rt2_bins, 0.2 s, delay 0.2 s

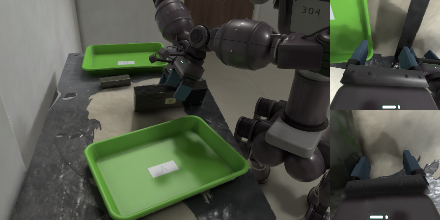R 473 -414 27, 36 -28 -89, -60 -80 1, 81. L 586 -290 128, 36 -28 -89, -61 -79 1, 77. Camera 1261 182 579, -67 -51 -54, -61 79 0

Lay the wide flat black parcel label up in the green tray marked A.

0 126 117 151 130 131 128 33 119 118 131 128 128 128 43
